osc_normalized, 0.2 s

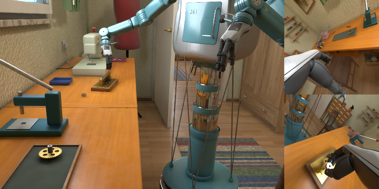R 246 -586 105, 0 -1 -100, 53 85 -1, 18, tips 15 30 124, 23 63 125, 6 64 126. L 406 319 269, 0 0 -100, -98 -19 0, 96, tips 15 12 123, 21 -106 124, 4 -106 125. Base. Camera 1175 748 413, -65 -70 -29, -74 67 2

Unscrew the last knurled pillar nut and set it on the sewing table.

[0.172, 0.034, 0.046, -0.002, -0.001, -0.270, 0.93, 0.000, 0.000, 0.000, 0.000, 0.000, 0.000, 0.000, 0.000, 0.000, 0.000, 0.000, 0.000, 0.000, 0.000, 0.000, -1.00, 0.000, 0.000, 0.000, 0.000, 0.000, 0.000, 0.000, 0.000, 0.000, 0.000, 0.000, 0.000]
